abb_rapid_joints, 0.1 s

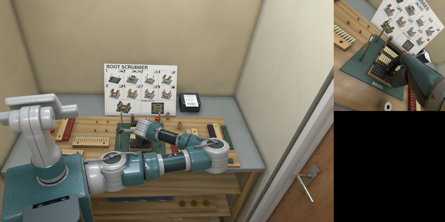R joints 79 101 -95 137 44 -59 68, 379 -348 76, 2 0 -100, 96 -29 1, 12, tips 15 35 123, 24 61 125, 6 62 125, -10 40 66, -21 39 60. Torso joints 682. Base. Camera -437 -106 996, 70 -32 -64, -36 -93 7
MoveAbsJ [78.9,101.2,-94.8,137.3,44.5,-58.8,67.8], vmax, fine, tool0;
g_MoveTo 11.5;
Set_thumb [14.8,34.7,123.5];
Set_index [23.7,60.8,125.0];
Set_middle [6.0,61.5,125.1];
Set_ring [-9.9,40.1,66.0];
Set_little [-21.4,38.9,59.7];
Set_torso [682.0];
Set_base [0.0,0.0,0.0];

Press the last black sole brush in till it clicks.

MoveAbsJ [77.7,100.4,-96.9,136.4,42.0,-57.6,69.6], vmax, fine, tool0;
g_MoveTo 15.1;
Set_thumb [14.9,31.4,124.6];
Set_index [24.3,61.8,125.2];
Set_middle [6.1,60.9,125.3];
Set_ring [-10.1,40.2,66.3];
Set_little [-20.8,38.9,59.6];
Set_torso [680.2];
Set_base [0.1,-0.1,0.0];
